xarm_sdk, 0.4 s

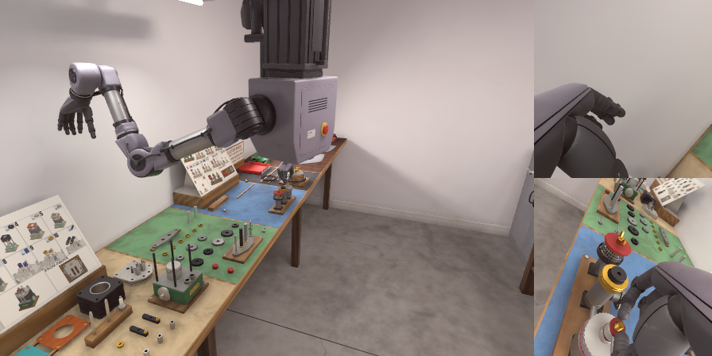R 383 -554 931, 0 1 -100, 10 99 1, 6, tips 15 30 108, 22 59 110, 5 44 66, -12 41 60, -27 38 54. L 593 424 1370, 0 0 -100, -100 0 0, 96, tips 15 12 123, 26 -105 124, 5 -106 125, -16 -106 122, -40 -102 103. Base. Camera -585 944 1618, 56 -75 -35, -80 -60 0
right.set_servo_cartesian([383.2, -553.8, 931.1, 179.4, -0.1, 174.2])
right.set_gripper_position(52)
right.move_thumb(15.1, 30.2, 108.3)
right.move_index(21.9, 58.5, 109.9)
right.move_middle(5.0, 43.6, 66.3)
right.move_ring(-11.5, 41.2, 59.7)
right.move_little(-27.3, 38.5, 54.2)
left.set_servo_cartesian([592.6, 424.4, 1370.0, -180.0, 0.0, -90.0])
left.set_gripper_position(850)
left.move_thumb(15.0, 12.0, 123.1)
left.move_index(25.9, -105.4, 124.4)
left.move_middle(5.0, -106.2, 125.3)
left.move_ring(-16.1, -106.3, 121.7)
left.move_little(-39.7, -102.0, 103.2)
base.move(0.0, 0.0, 0.0)

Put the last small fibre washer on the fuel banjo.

right.set_servo_cartesian([383.1, -554.0, 931.3, 179.5, -0.1, 174.2])
right.set_gripper_position(49)
right.move_thumb(14.7, 29.7, 108.3)
right.move_middle(5.0, 43.6, 66.8)
right.move_ring(-11.4, 41.3, 59.6)
right.move_little(-27.1, 38.0, 54.5)
left.set_servo_cartesian([592.5, 424.5, 1370.0, -180.0, 0.0, -90.0])
base.move(0.2, 0.1, 0.0)
